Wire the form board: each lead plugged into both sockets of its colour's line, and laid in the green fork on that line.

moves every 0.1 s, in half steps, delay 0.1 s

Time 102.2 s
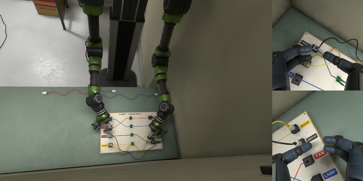C563 R497776303496582443407517531024t500479630i512520630m488520631e474726426 L587766293516581444414483451024t500521629i512480631m488480631e586721418

hold
hold
R500498500 L502498500
R500498500 L502498500
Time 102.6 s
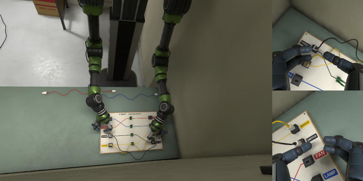C563 R497777302496582443407517531024t500479630i512520630m488520631e474726426 L587766292516582444414483451024t500521629i512480631m488480631e586721418

hold
hold
hold
R514502500 L500512500
R530508498 L500526498
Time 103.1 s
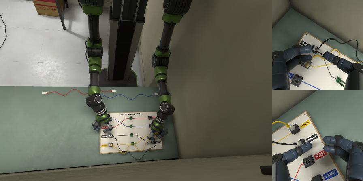C563 R497777302496582443407517531024t500479630i512520630m488520631e474726425 L588767292516581444414483451024t500521629i512480631m488480631e586720418

R548512498 L499540496
R556514497 L499548494
R562514496 L499554494500502502500
R560516494498500502500 L498554496
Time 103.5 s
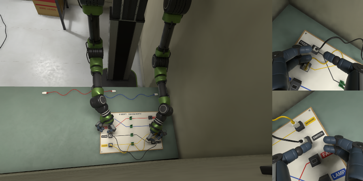C563 R504779301496582443407517531024t500479630i512520630m488520631e476725424 L588773291516582444414483451024t500521629i512480631m488480630e586720416

R549516492 L499546494m500499500
R535514488 L499536494500500500500
R520512483 L499526494
R512512482 L499522496
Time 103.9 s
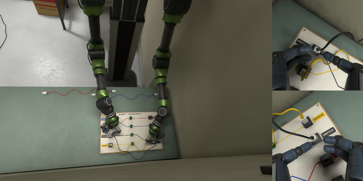C563 R512781299495581442406516531024t500479630i512520630m488520631e478725421 L587780289515582444414483452024t500521629i512480631m488480631e586719414

R508508483 L499516496
R504506487 L499510496
R503504494 L500506498
hold
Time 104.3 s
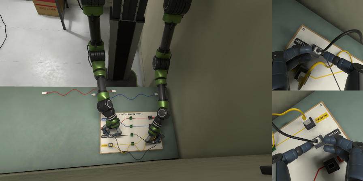C563 R513783297495581442406516531025t500479630i512520630m488520631e479723417 L587783288515582445414483452024t500521629i512480631m488479630e586718411

Lm500501500
hold
Lm500501501
hold
Rt500505500i500495500m500495500 Lt500495500i500505500m500504501
Lm500505500
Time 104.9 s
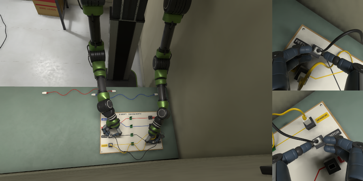C563 R513783297495581442406516531023t500480630i512520630m488521631e479723417 L587783289515582445414483452022t500520629i512481631m488481630e586718411

Rt500505500 Lt500495500i500505500
Rt500505500i500495501m500494500 Lt500495500i500505500m500505500
R500498498t500505500 Lt500495501i500501500m500504501
Rt500505500i500495500m500494500 Lt500495500m500504500
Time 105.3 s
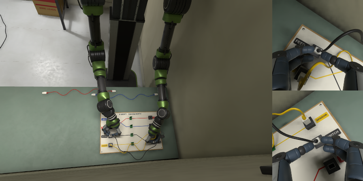C563 R513783297495582442406516531014t500486630i512514631m488518631e479723417 L587783289515582444414483452011t500514630i512485631m488487630e586718411

Rt500500499i500500499m500494499 Lt500500499m500504501
Rt500499499m500493499 Lt500501499i500500499m500504500
Lm500504501
Lm500504501
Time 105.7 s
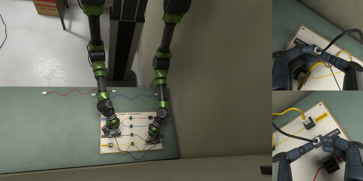C563 R513783297495582442406516531014t500485630i512515631m488517632e479723417 L587783289515582444414483452009t500514629i512484631m488491630e586717411

Rm500493499 Lm500504501
Lm500499501
Lt500498499i500502499m500499500
Rm500493499 Lt500496498i500503499m500500499
hold
Rm500498499 Lm500501500
Rt500503499i500498500m500496498 Li500503499m500501500
Rt500504498i500497499
Rm500495498
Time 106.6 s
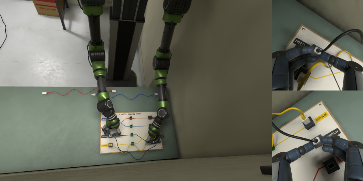C563 R513783297495582443406516531012t500486629i512514631m488517631e479723417 L587783289515582444414483452006t500512628i512484630m488494629e586717411

hold
hold
hold
hold
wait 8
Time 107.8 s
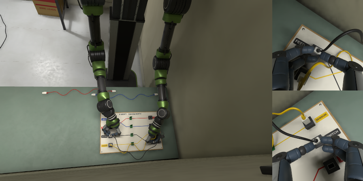C563 R513783297495582442406516531012t500486629i512514631m488517631e479723417 L587783289515582445414483452006t500512628i512485630m488494629e586717411

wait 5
L500498502
hold
Li500504498m500500501
hold
hold
Rt500506497i500494496m500491497 Lt500494497i500507497m500504498
Rt500511493i500489494m500487494 Lt500489493i500511494m500508496
Rt500515489i500486492m500484492 Lt500485489i500514492m500510493
Rt500514490 L498498502t500486490m500507495
R502496500t500510495m500495499 Li500517491m500505497
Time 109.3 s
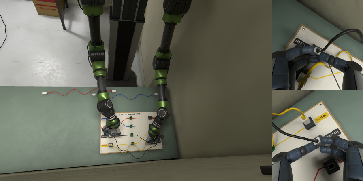C563 R513783296495582442406516531003t500490627i512515630m488505625e479723417 L587783288515582445414483452000t500509627i512484630m488501625e586718411

Lt500487492
R502494502t500510494i500483491m500500501 L499496504
Rt500512492i500482490m500498499
R502492504t500510493i500483490m500499499 L499494504
